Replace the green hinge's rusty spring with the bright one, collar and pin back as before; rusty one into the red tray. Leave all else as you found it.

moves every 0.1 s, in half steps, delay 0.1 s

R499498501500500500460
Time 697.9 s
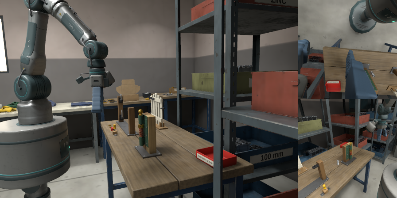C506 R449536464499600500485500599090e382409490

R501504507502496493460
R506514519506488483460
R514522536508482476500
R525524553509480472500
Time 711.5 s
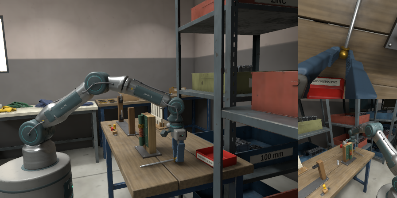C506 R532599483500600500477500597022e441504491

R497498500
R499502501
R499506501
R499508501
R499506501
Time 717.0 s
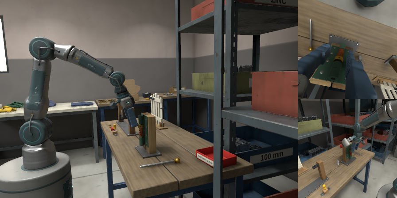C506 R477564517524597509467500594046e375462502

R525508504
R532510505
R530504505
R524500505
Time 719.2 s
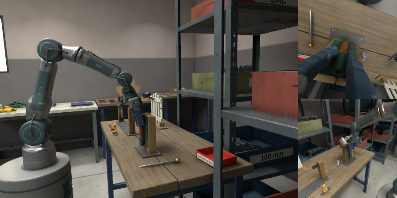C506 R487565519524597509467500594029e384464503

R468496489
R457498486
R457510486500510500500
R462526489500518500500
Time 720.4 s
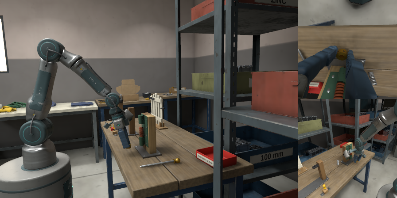C506 R470591514525597501497500600029e385465504

R497520500
R500516500
hold
hold
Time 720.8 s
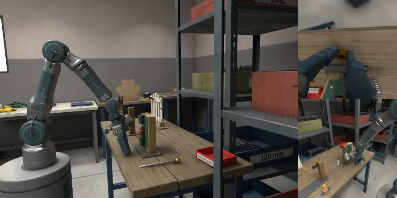C506 R469599513526597500500500600029e389466504

R497498500
hold
R497498500499502499517
hold
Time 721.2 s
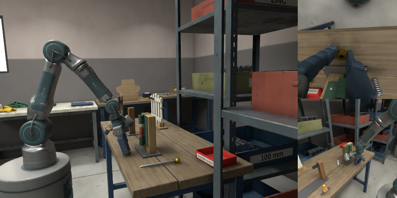C506 R469600513526597500500500600029e390466504

R500498500500500500500
hold
hold
hold
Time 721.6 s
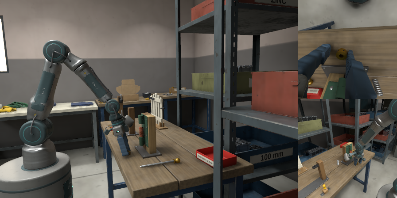C506 R469600513526597499501500600046e390466505

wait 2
R496490501500500500496
R493480504
R490468507
R490460507500498497500
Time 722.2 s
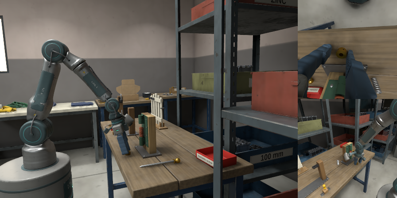C506 R468597514526597499501500600042e388466504

R500452503502490490500
R511448500503480483500
R523448498504476480500
R530450497502476482500
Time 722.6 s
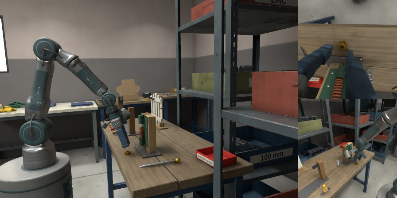C506 R469588514533594504491499600042e379463503

R530456497502478485500
R525462501502480485500
R520468504502482485500
R515472505502484485500
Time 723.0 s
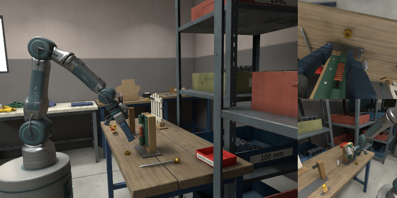C506 R475581514541591510478499598042e374462502

R510478505502486487500
R507484504502488490500
R503490503502492493500
hold
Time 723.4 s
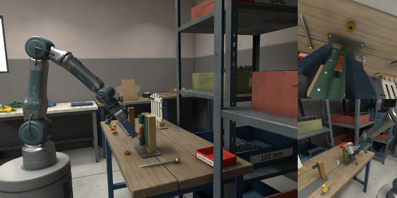C506 R478576515548586517467500594042e372462501

hold
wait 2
R511500506
R525504512
R532506514
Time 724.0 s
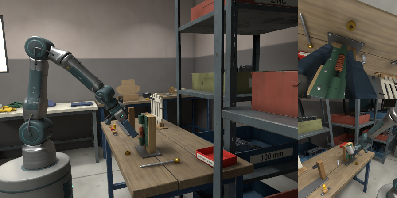C506 R478576516549585517467500594042e372462501

R529502511
R525498507
R523498504
R513498502
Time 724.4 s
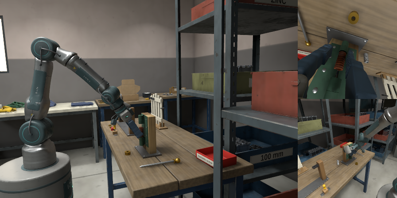C506 R485577518549586517467500594042e379463502

hold
hold
hold
R497498500500500500460
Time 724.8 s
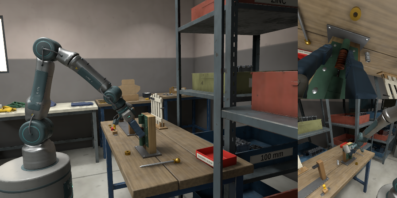C506 R487577518549586517467500594042e380463502

R497498500500500500460
R499498501500500500460
R500498500500500500466
hold
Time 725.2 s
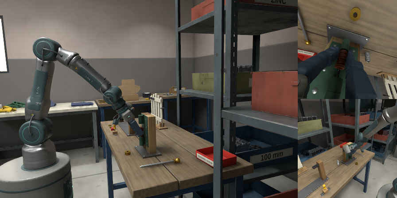C506 R487577518549586517467500594024e380463502

hold
R497498500
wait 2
R497494500
R496490498
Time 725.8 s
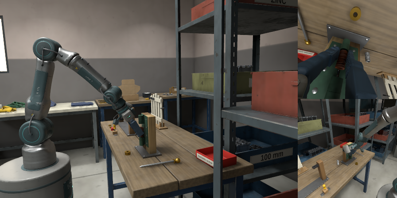C506 R487577518549586517467500594022e380463502

R489490497
R480494494
R468498489
R460496483
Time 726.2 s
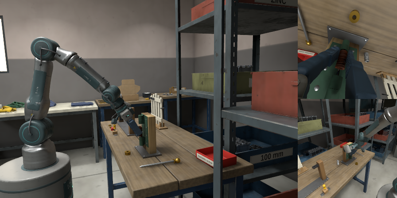C506 R484576517549586517467500594022e378463501

R467490473
R486482461
R513472441
R535464423
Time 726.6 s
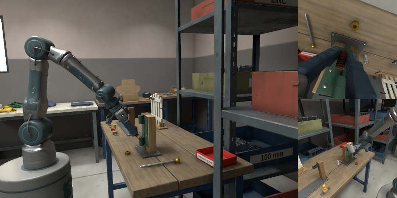C506 R480574511549586518466500594022e372462500

R554464417
R567468419
R580474428497500500500
R587480435
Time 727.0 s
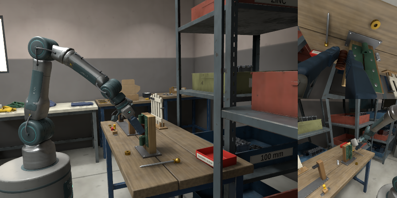C506 R492567495548586518466499594022e378463497

R595488447499500499500
R599494454
R606502464
R606506473
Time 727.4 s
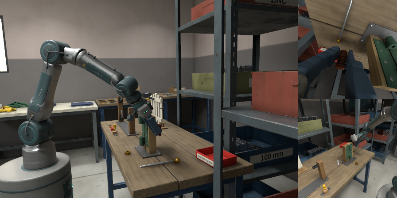C506 R512566484547586518466500594022e395468492

R607512483
R608516490
R609522497500500497500
R608524501
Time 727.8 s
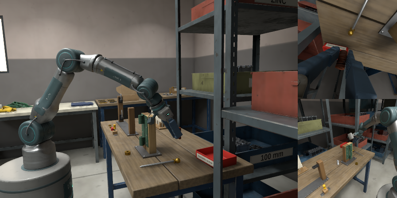C506 R534570480547586518466500594022e414478488

R607526507
R606528511
R601530515
R596530518
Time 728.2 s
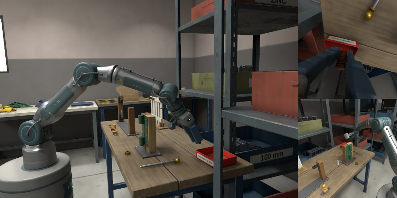C506 R556576481547586518466500594022e432494486

R586528519
R574526518
R557520515
R541514511
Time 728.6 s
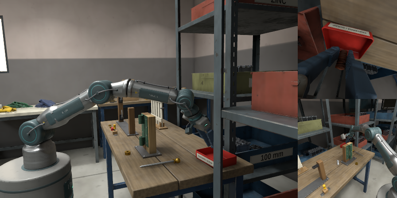C506 R573582484548586518466500594022e447514486

R521504508
hold
hold
hold
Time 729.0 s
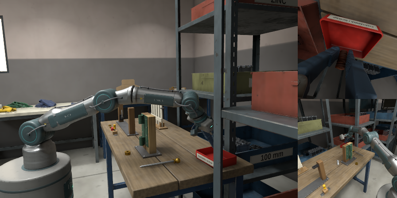C506 R578584485548586518466500594022e452525486

hold
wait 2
R494498503
hold
R496496504
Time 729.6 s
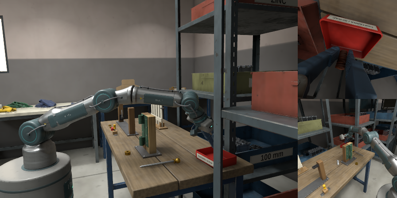C506 R577584485548586518466500594022e451524486

hold
hold
R496520501
R496542501
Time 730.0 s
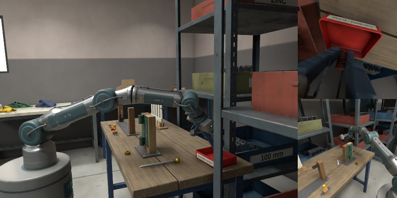C506 R577584486548586518466500594022e451524487

R496554501
R496546501
R496536501
R497524503
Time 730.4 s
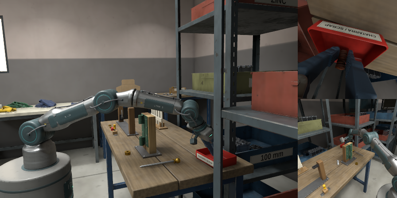C506 R577595486548586518466500594022e452525486

R499512501
hold
hold
R496496501
R496496501500500500519
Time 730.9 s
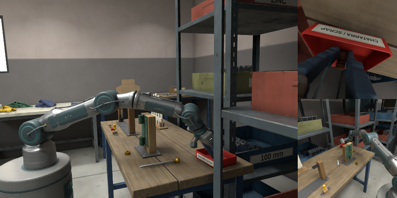C506 R577598486548586518466500594022e452527486

hold
hold
hold
hold
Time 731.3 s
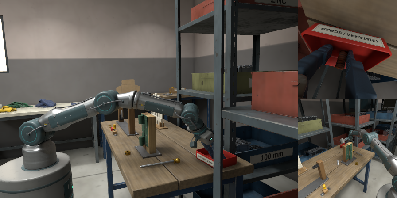C506 R577597486548586518466500594042e452527486

hold
R494490503
R490482504
R487470504
R486462502
R483448499
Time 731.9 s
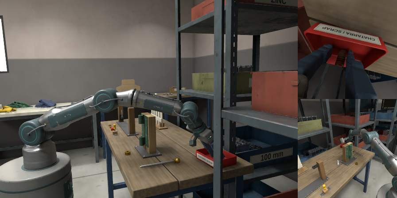C506 R576595486548586518466500594042e451524487

R477436499
R476442506500504503500
R475456520501510507500
R467468547502518514500
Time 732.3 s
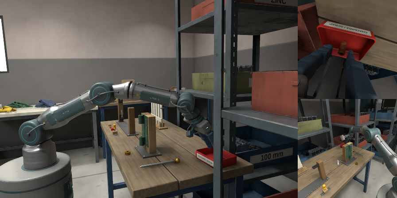C506 R573585486549586518466500594042e447516487

R457468568501522518500
R446468583499526520500
R442472590499528517500
R437476594498530515500
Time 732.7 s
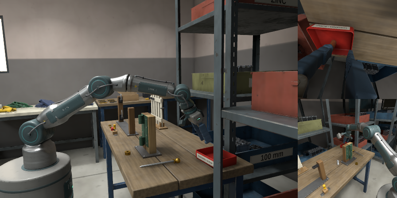C506 R566579495542590513479496598042e444508495

R434478594497530514500
R430482592497528511500
R428484589495528510500
R425486587494528505500
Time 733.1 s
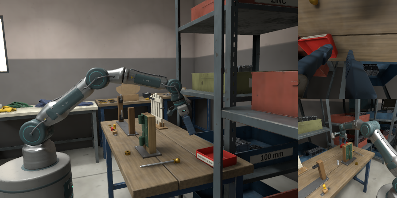C506 R552574516533594502503497600042e436498506

R423490585494528503500
R421494582496526501500
R418498579494524500500
R414502575494524497500
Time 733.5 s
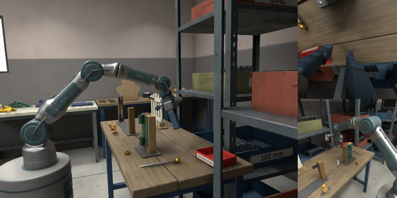C506 R537572533531595491522502598042e427489516

R410506570495522494500
R407510565496520493500
R406514558497520491500
R405520550499518490500
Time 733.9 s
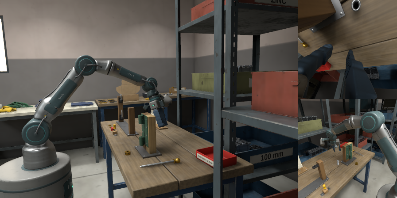C506 R521574546532593483535505593042e415482524

R401524543500516492500
R403528533500514492500
R411530522500512492500
R432524512502508493500
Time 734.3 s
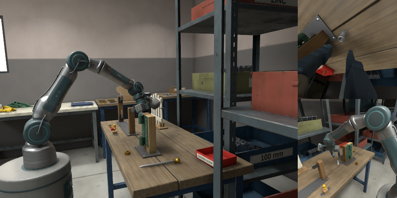C506 R499579557537590477548502588042e404476528

R456516506
R479506501501502499500
R490502498
hold
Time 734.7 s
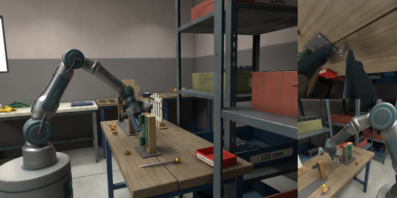C506 R489583559540589476551500586042e399474528

hold
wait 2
R500498497
R502496496
R502496493
